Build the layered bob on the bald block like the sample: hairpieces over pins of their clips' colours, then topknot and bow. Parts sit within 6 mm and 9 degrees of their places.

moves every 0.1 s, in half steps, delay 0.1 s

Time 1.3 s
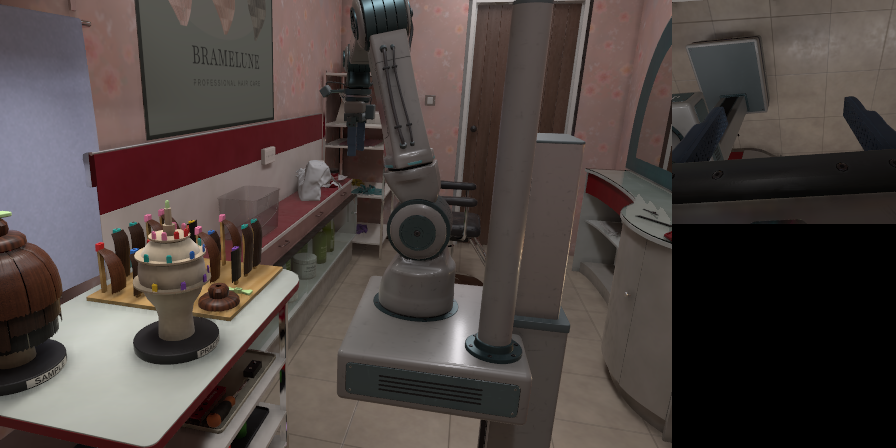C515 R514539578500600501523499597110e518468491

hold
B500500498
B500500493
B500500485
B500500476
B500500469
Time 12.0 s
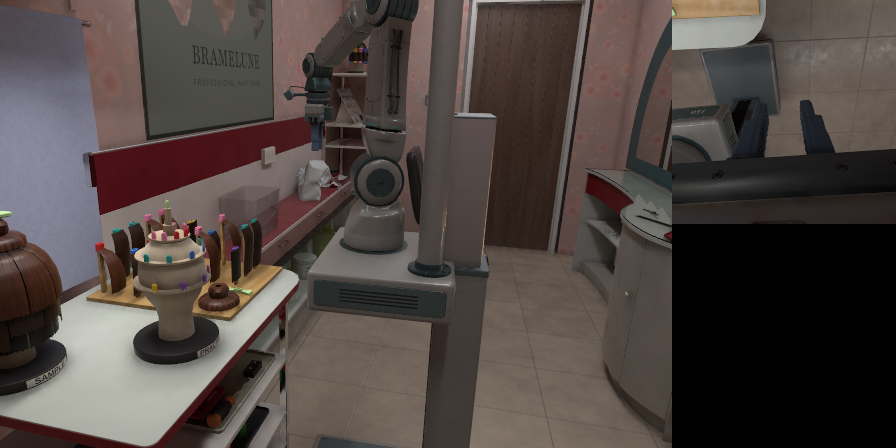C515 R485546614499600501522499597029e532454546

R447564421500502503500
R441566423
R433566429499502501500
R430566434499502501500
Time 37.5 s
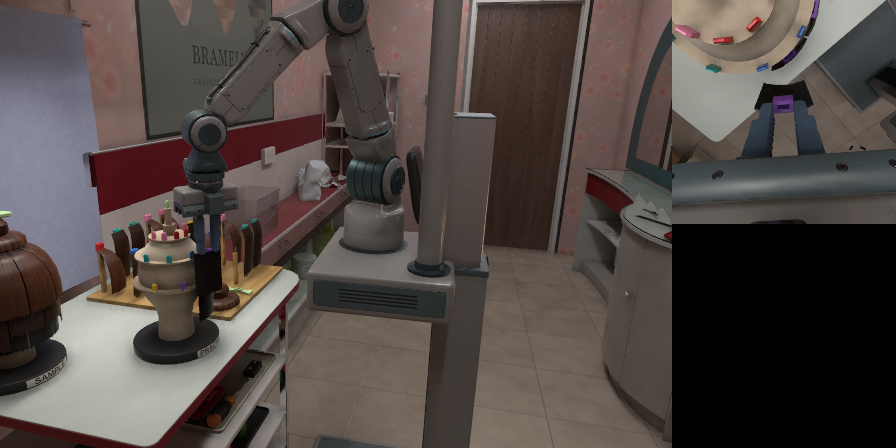C515 R434580479496600506580500559018e494464503

R468544464499512501500
R484522483
R495506494
R500500500500500500500
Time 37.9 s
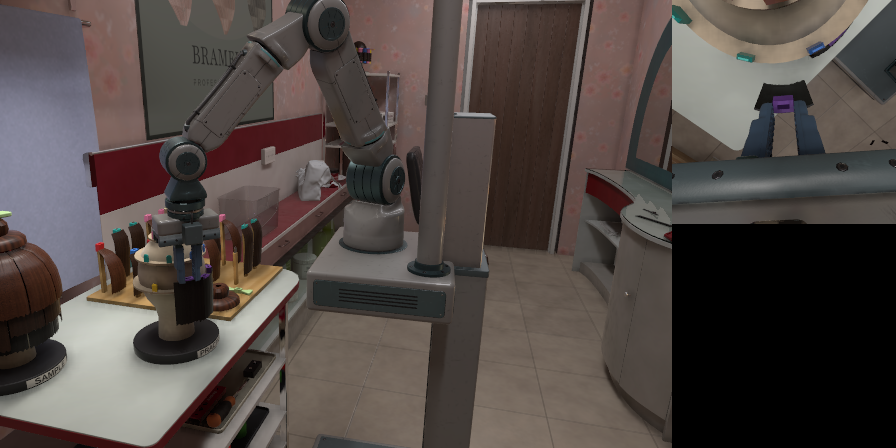C515 R428588473496600506585501553018e489469497

hold
R498500504
R487498521
R476496539
R476498542500498500500
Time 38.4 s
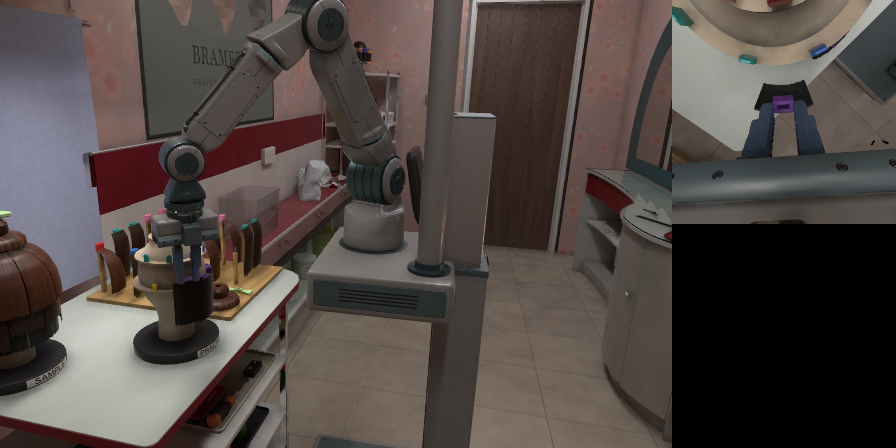C515 R427588475496600506584501553018e488469498

R482502531
R491506517
R494508508
R498510504
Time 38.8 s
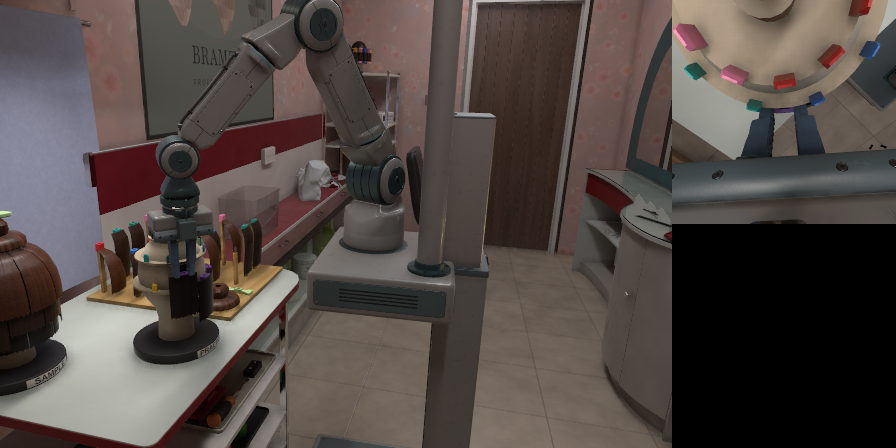C515 R424588481496600506584501554018e486469499

R499512501
R500516500
R500518500
R500518500
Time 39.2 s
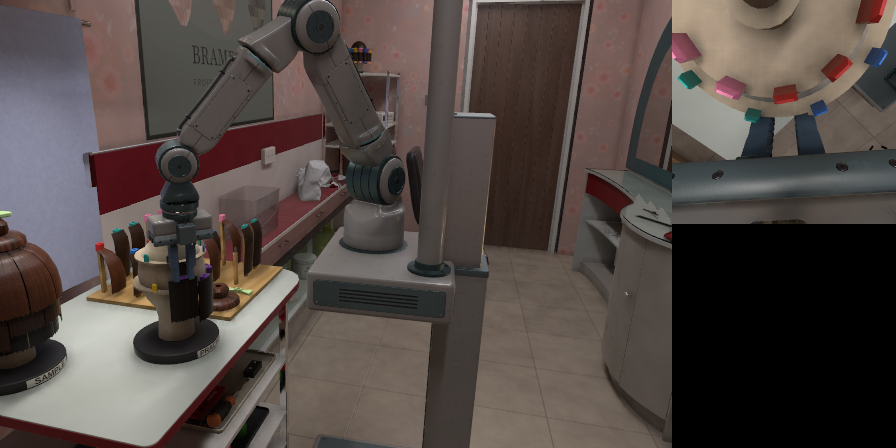C515 R423591481496600506584500554018e485470499

R500514500
R500508500
hold
hold
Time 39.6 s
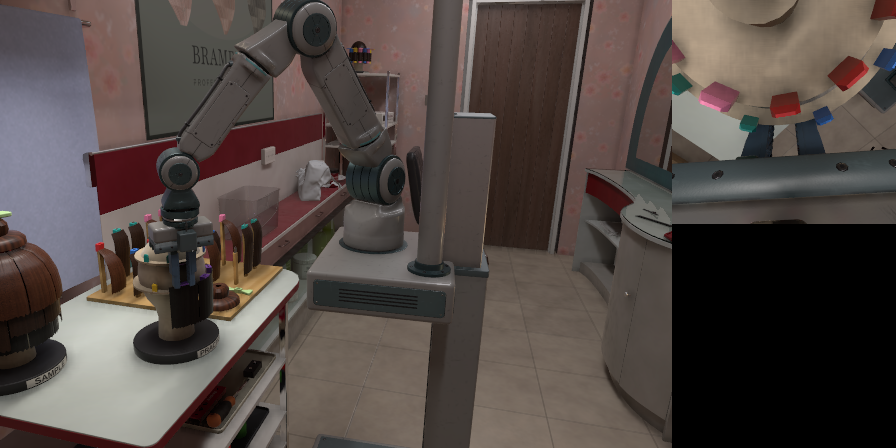C515 R423594481496600506584500554018e483471497

R500500500500500500510
R500500500500500500507
hold
hold
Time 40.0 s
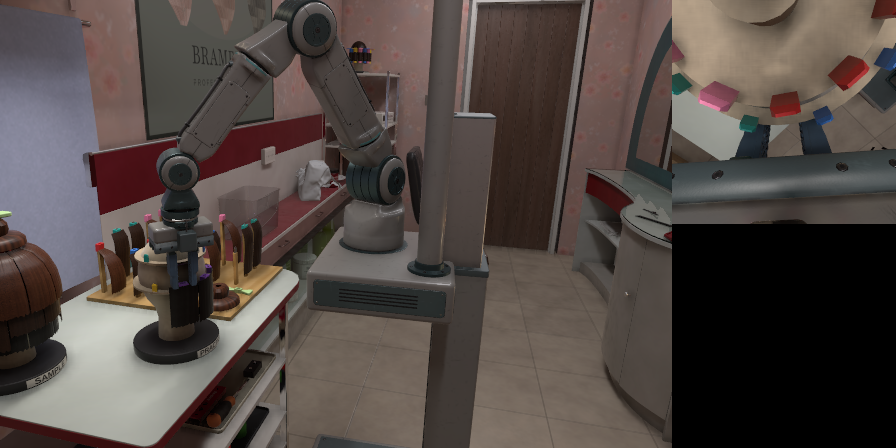C515 R423594481496600506584500554025e483471497

hold
hold
R512482486
R526464478500500500504
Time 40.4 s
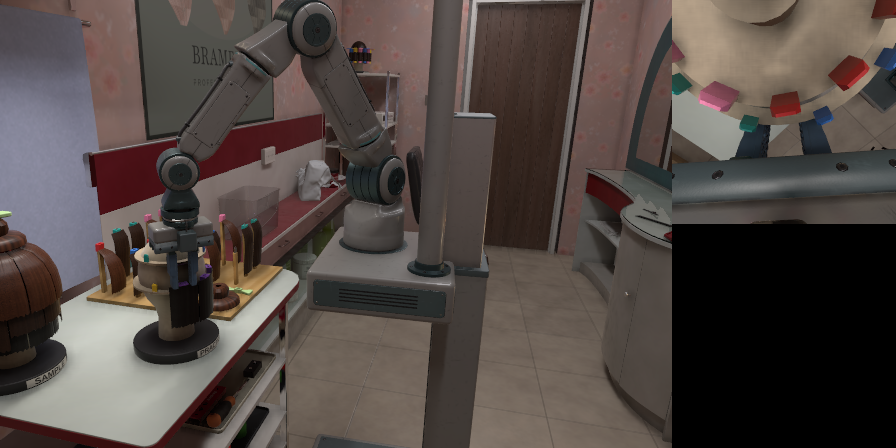C515 R423593481496600506584500554025e483471497

R554460501
R574474540
R570484577
R554490598
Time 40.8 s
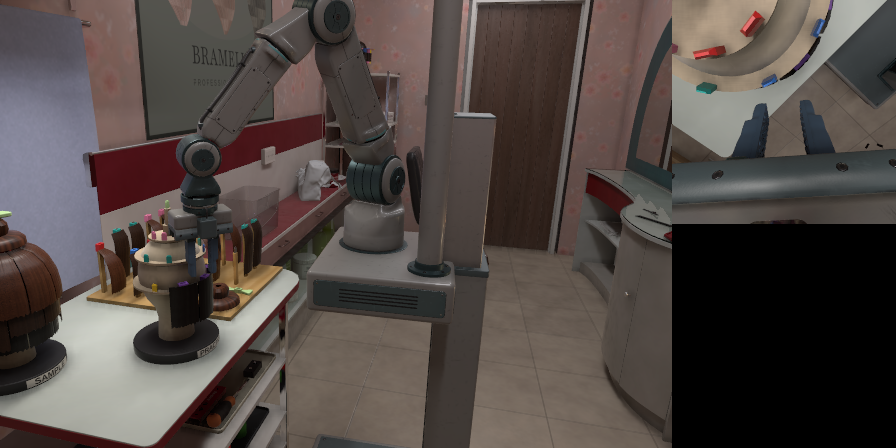C515 R435587483496600506584501554029e492465502

R527492610
R504494612
R477498610
R458506604499496499500
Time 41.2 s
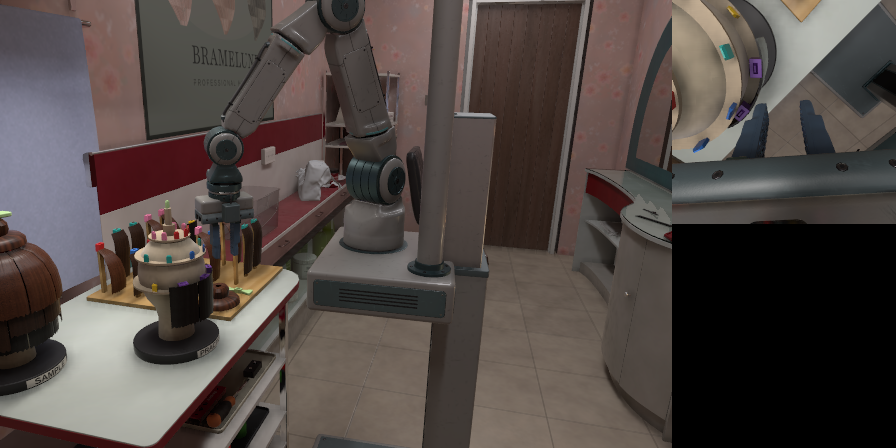C515 R440585505496600505584501554029e497460514

R441510597500490497500
R434510596501484499500
R430508591500480500500
R430508591500474500500
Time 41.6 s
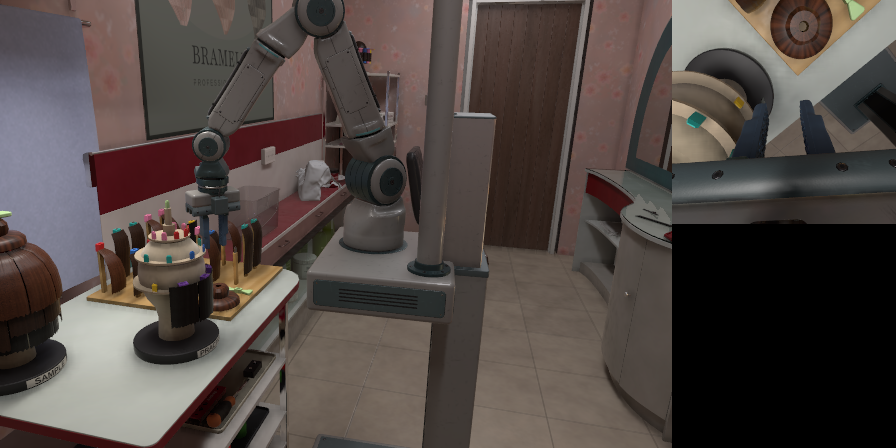C515 R428587526496600505579500561029e489461520

R428508590500472500500
R428510590500472500500
R428510590500472500500
R430508591499470501500
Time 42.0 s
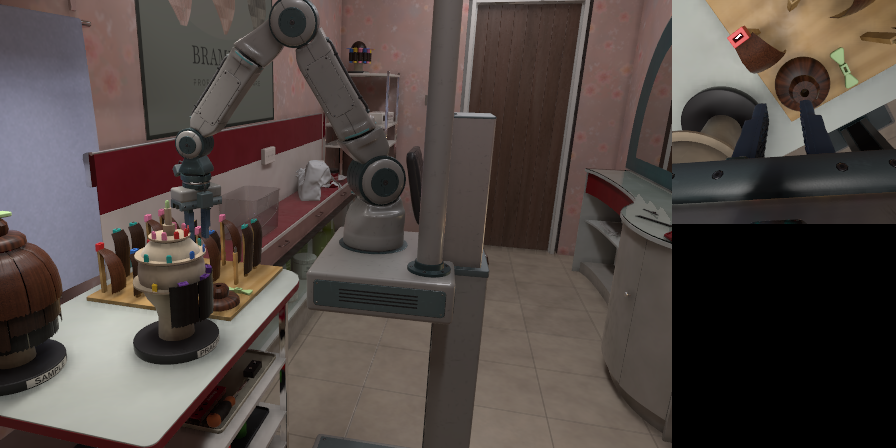C515 R414589545496600504566500575029e477466527

R430508591499470501500
R430508591500472500500
R428510590501472501500
R428510590501472501500
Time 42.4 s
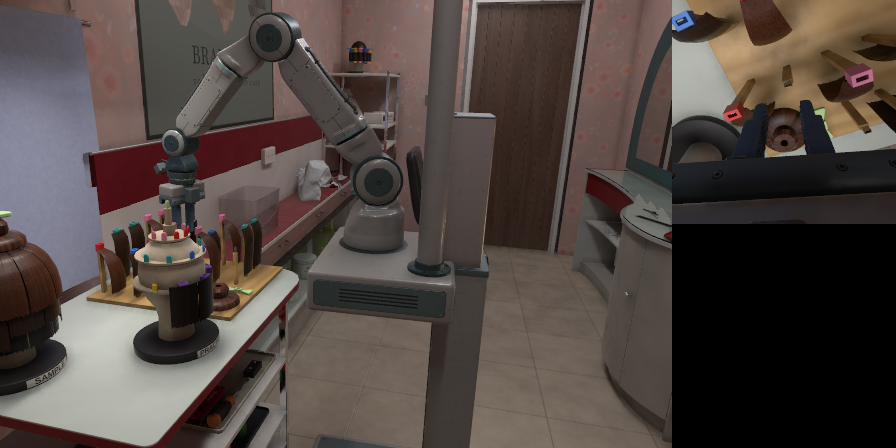C515 R400591564496600503550500587029e466472538

R430508591500472500500
R432508589500474500500
R444508572499478501500e463544543
R462504550500484503500e475534529
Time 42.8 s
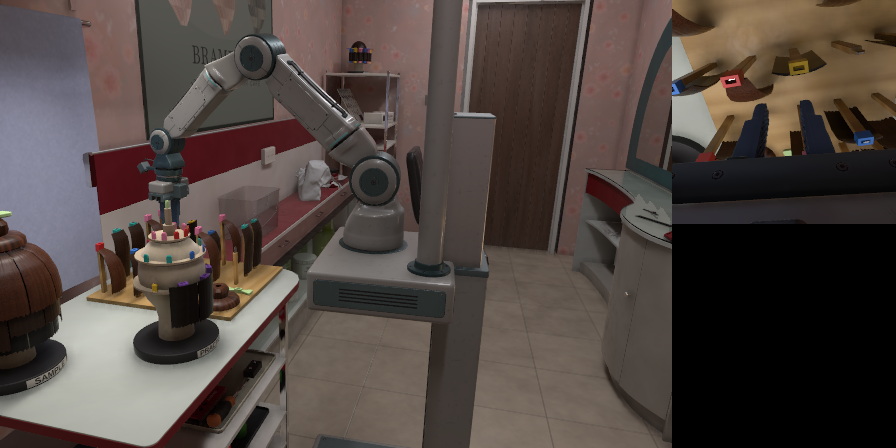C515 R386592582495600502532500595029e456482550

R480500525501492501500
hold
R500500500500500500500
hold
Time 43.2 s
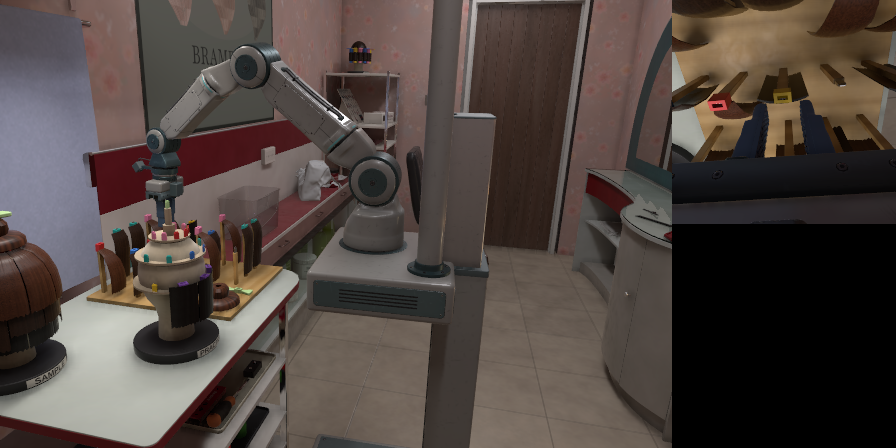C515 R383593587495600502527500596029e453487554

R500504500
R501520499
R500536497500498500500
R501538499
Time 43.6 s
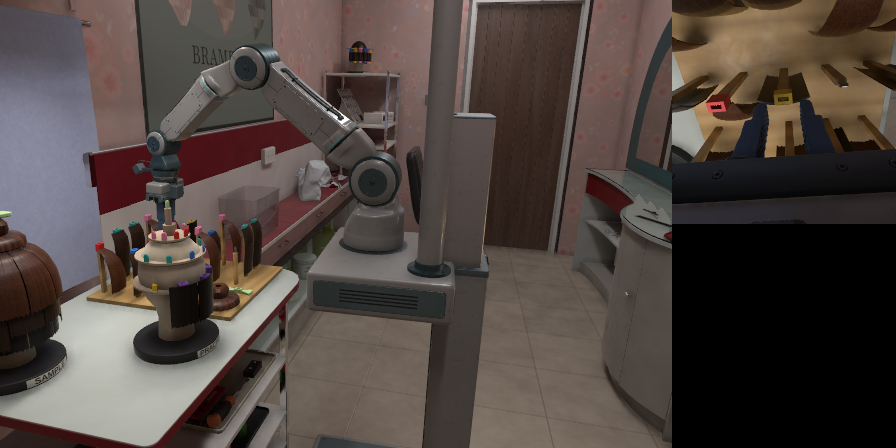C515 R383595587495600502527500596029e452487554

R500526500
hold
hold
hold
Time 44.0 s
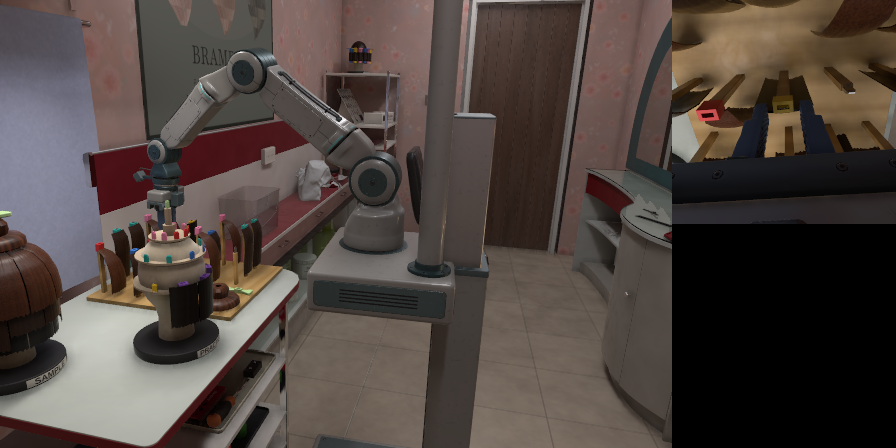C515 R383599587495600502526500597029e450490555

R499504499500500500484
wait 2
R500504500
hold
R500504500499500501493
R500504500500500500504
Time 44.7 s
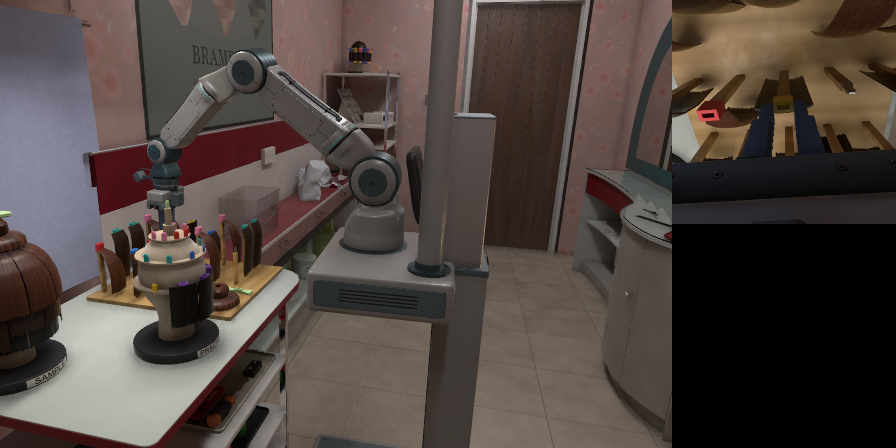C515 R383599587495600502526500597018e451490555

hold
hold
hold
hold
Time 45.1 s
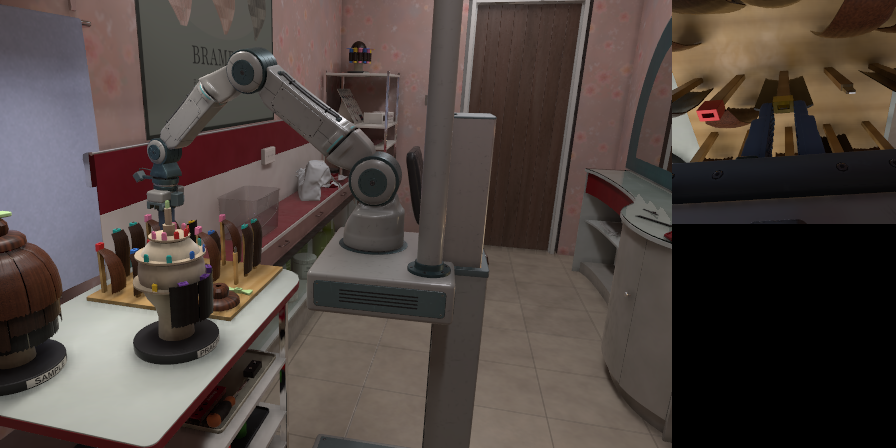C515 R383599587494600502526500597018e450490555

R501482499
R501458499
R503420500
R504396499
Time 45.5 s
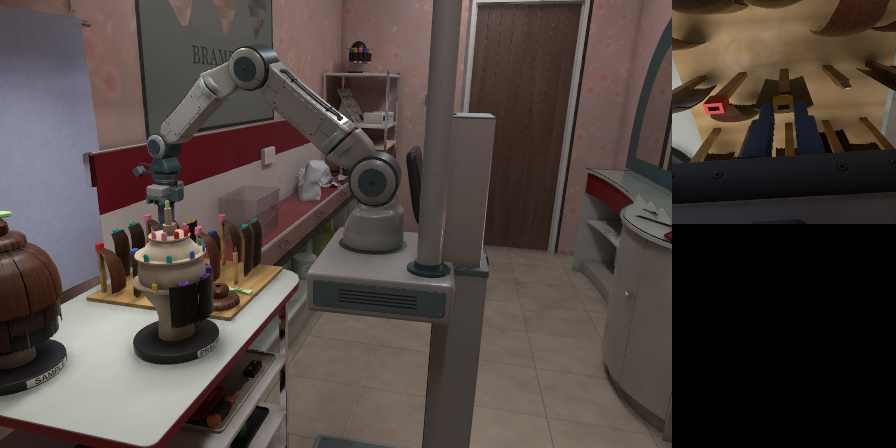C515 R383594587495600502526500597018e452488554

R503382500
R504384499500498500500
R516394491500490500500
R533412480499478499500
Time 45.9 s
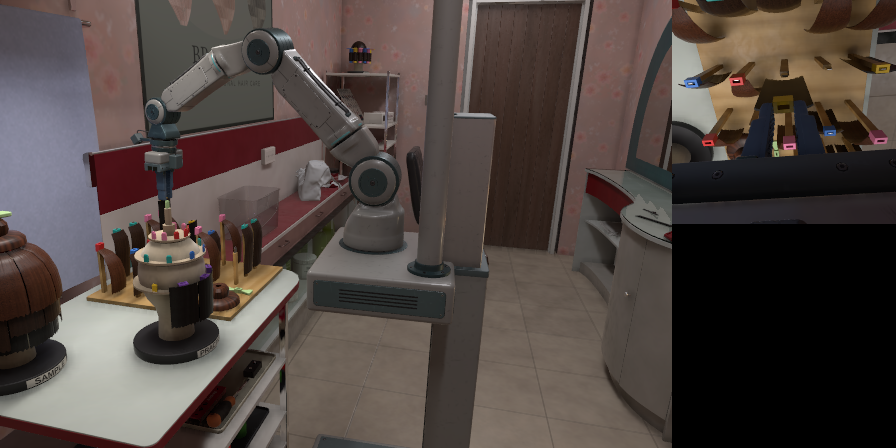C515 R385569586494600502524500597018e463477551

R550440469500468500500
R560468462500462500500
R562482455500460500500
R559484455500460500500
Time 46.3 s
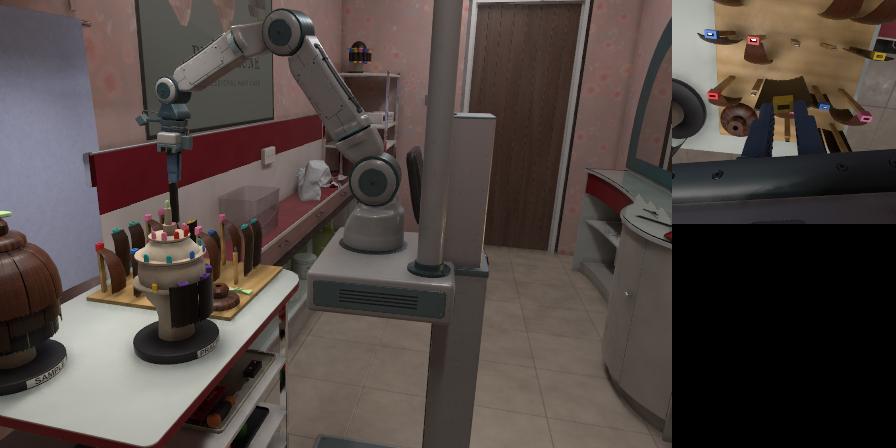C515 R394560579494600500502500600018e472469549

R558486454500458500500
R558492454500458500500
R552502451500458500500
R547514448499460499500
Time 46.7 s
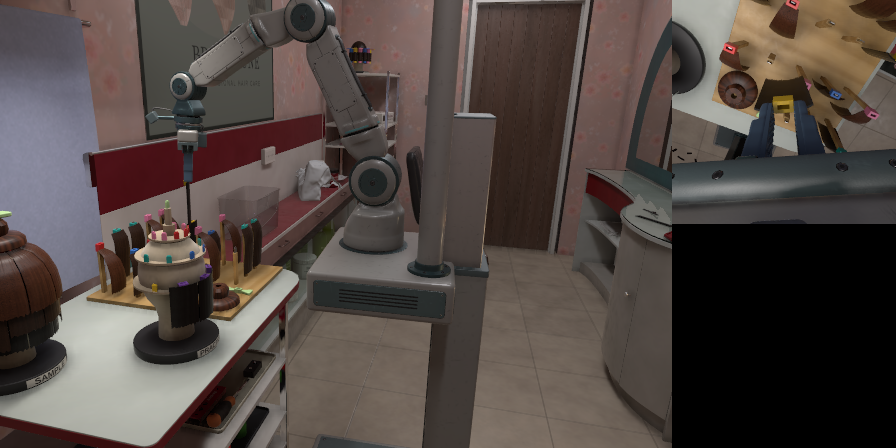C515 R406558569493600499473499596018e484462546

R543522443499460499500
R540526440500458500500
R536526439500458500500
R533526436500460500500
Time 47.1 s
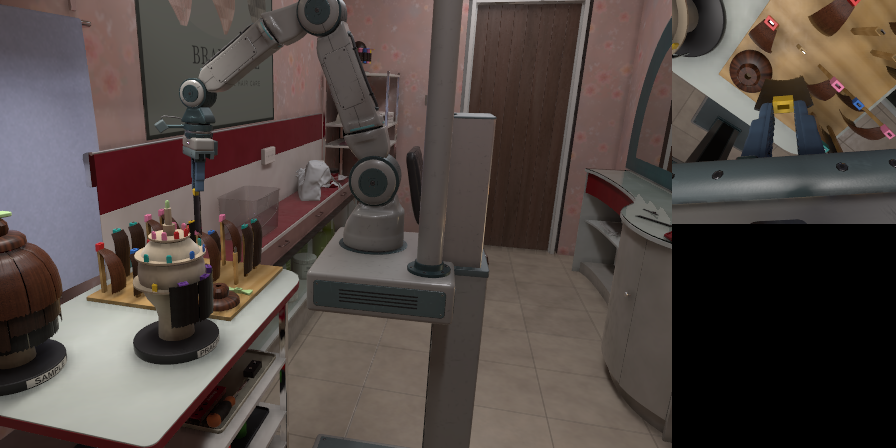C515 R414562558494600497446499584018e491459544

R529526434500460500500
R526528431499458501500
R525536430499458501500
R522548430500460500500
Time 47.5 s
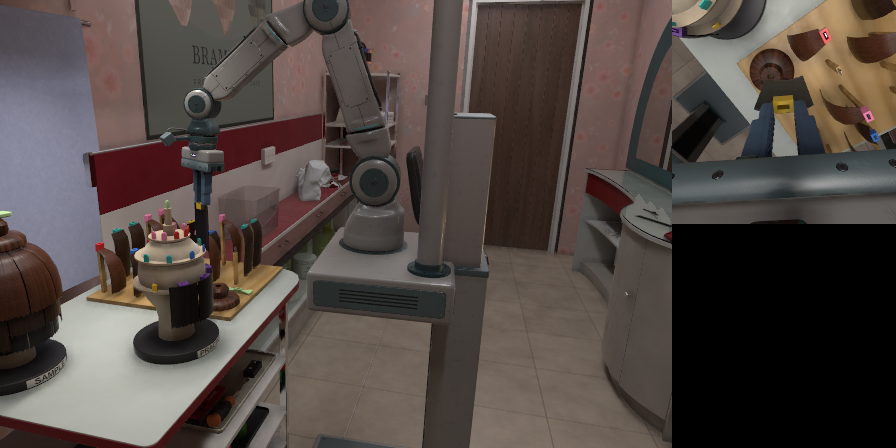C515 R420568544495600495424499565018e494458541

R519568430500460500500
R516580433499464499500
R513572447499470499500
R508552462499480501500
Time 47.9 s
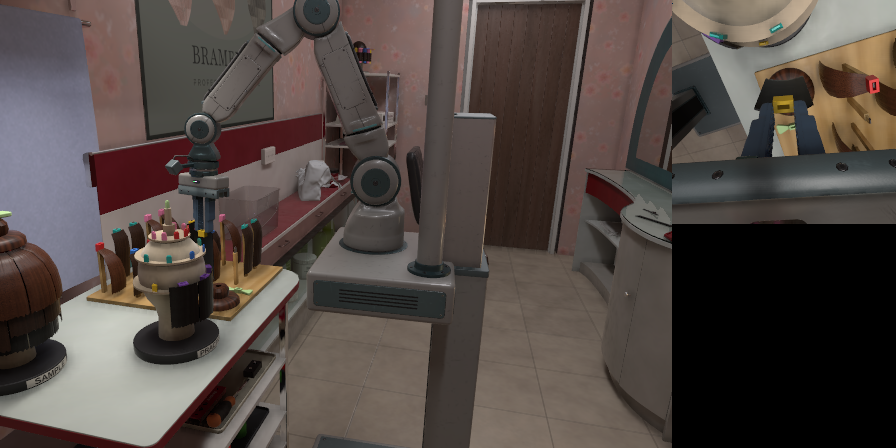C515 R423584529497600494409500541018e485461539

R506526480499488501500
hold
R499500501500500500500
hold
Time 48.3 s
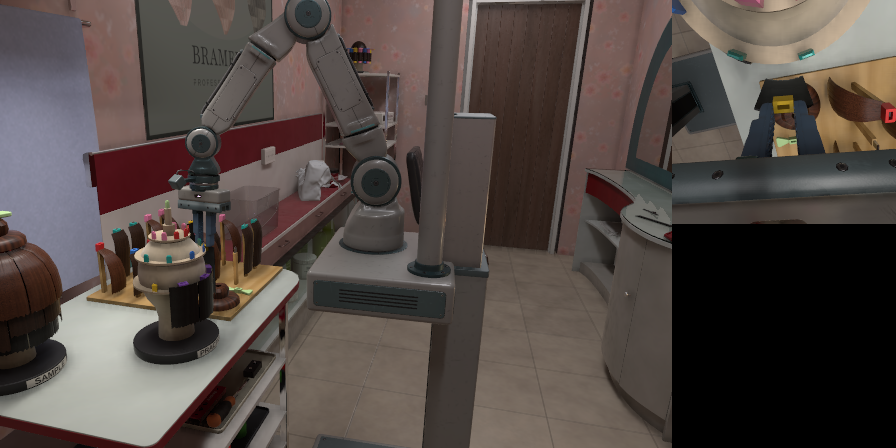C515 R424587526497600493407499536018e483462538

hold
R494500479
R486502459
R483504456
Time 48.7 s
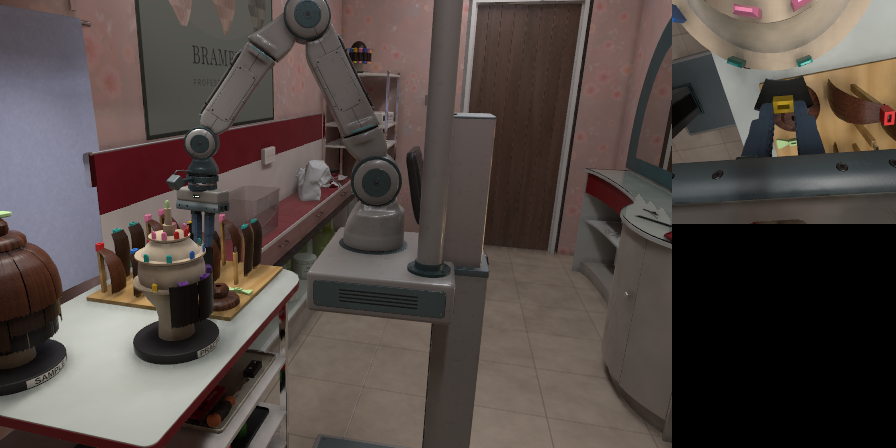C515 R423587524497600494407499536018e482463538

R487506469
R493506484
R496508493
R499510496
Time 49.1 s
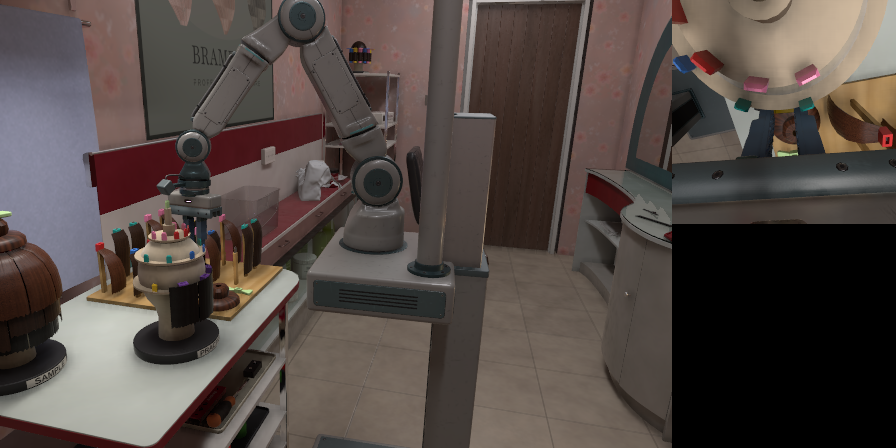C515 R420589518497600494407499536018e479464535

R500514497
R500514500
R500516500
R499516501
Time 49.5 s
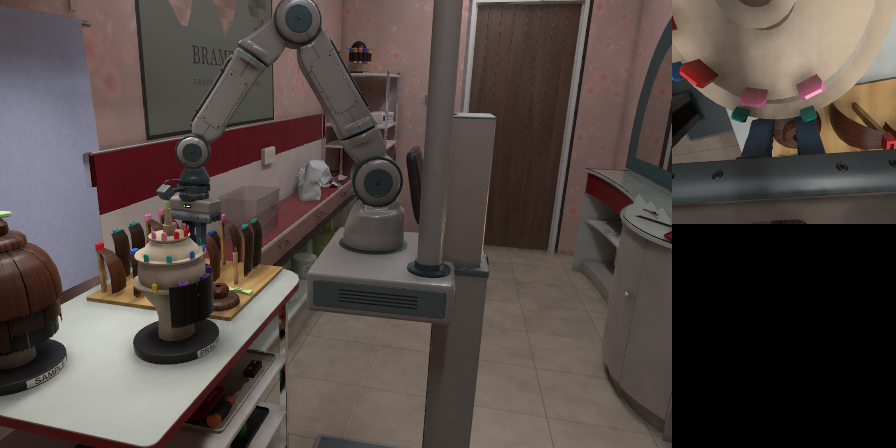C515 R420592517497600494407499536018e477466535

R500516500
hold
R500504500
hold
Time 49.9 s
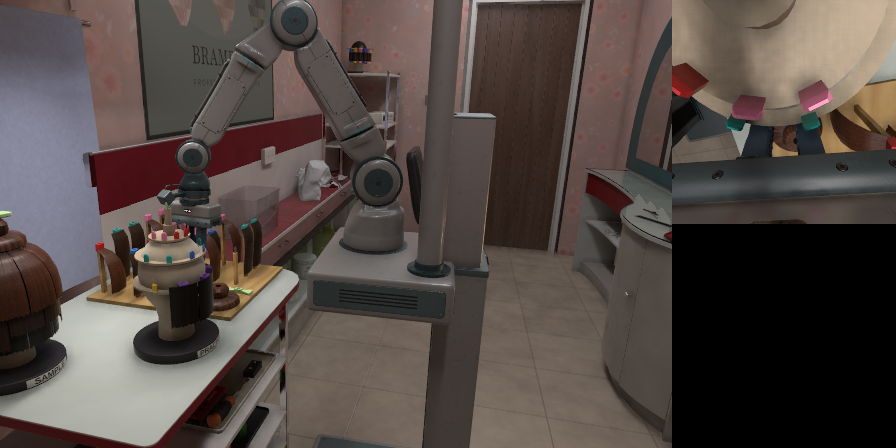C515 R420594517497600494407499536018e475466535

hold
R500502500500500500510
R500502500500500500507
hold
hold
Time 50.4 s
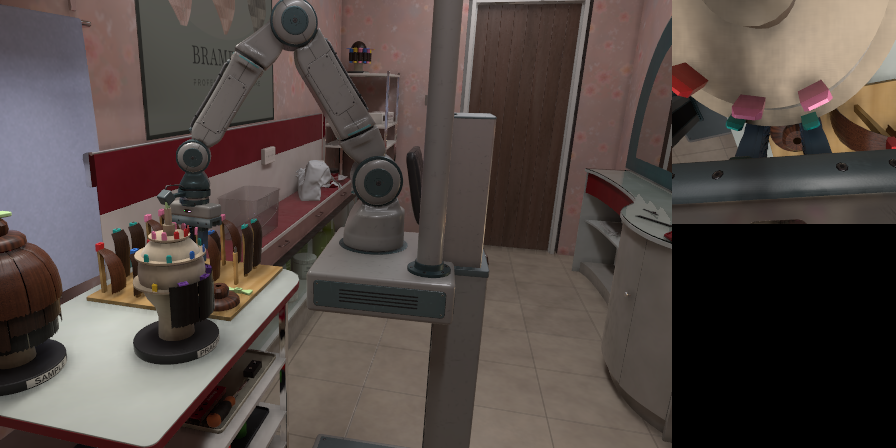C515 R420594517497600494407499536026e475466535

hold
hold
R507484519
R509466538500504500504
R501466565500516500500
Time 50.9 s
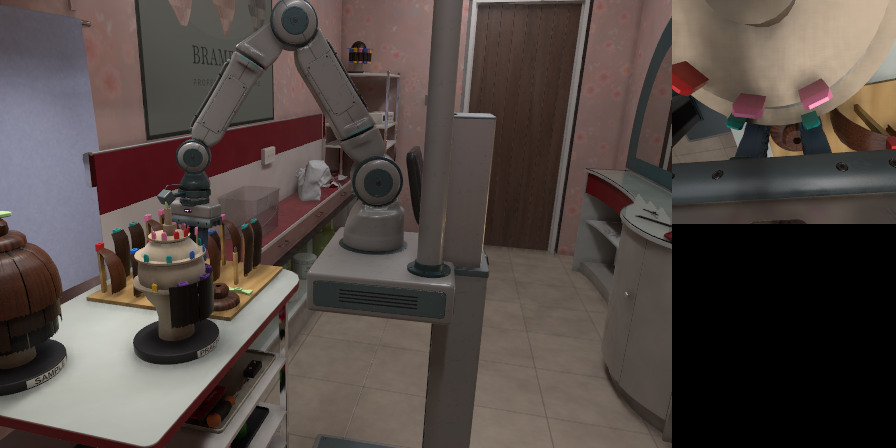C515 R420593518497600494407499536025e476466535

R488480583500528500500
R475494593501536499500
R471498594501538499500
R469500593500540500500e482510519
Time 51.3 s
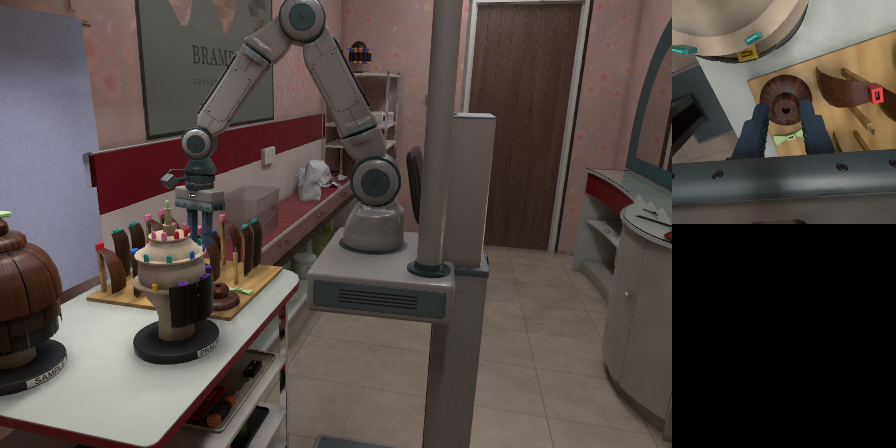C515 R419588534496600494414499551030e480464540

R471500591500540500500
R469500590500540500500
R469500590501540499500
R469502593501540499500
